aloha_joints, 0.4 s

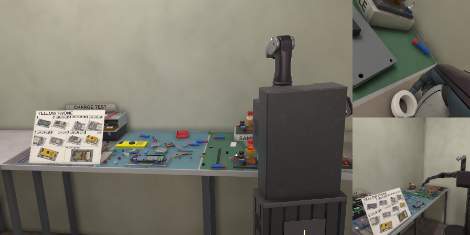R joints 83 44 -107 47 111 -34 -15, 652 -351 21, 0 0 -100, 98 18 0, 24, tips 13 13 104, 13 63 105, 5 37 57, -8 34 52, -18 33 47. Torso joints 610. Base. Camera -1104 437 669, 96 -6 -26, -8 -100 -5
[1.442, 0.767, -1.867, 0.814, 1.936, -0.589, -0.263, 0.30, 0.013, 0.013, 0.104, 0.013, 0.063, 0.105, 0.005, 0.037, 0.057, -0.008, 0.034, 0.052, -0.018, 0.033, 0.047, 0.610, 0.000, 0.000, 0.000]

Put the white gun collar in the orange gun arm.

[1.506, 0.803, -1.884, 0.889, 1.895, -0.621, -0.208, 0.26, 0.013, 0.015, 0.105, 0.012, 0.062, 0.105, 0.005, 0.037, 0.058, -0.008, 0.034, 0.053, -0.018, 0.033, 0.047, 0.610, 0.000, 0.000, 0.000]
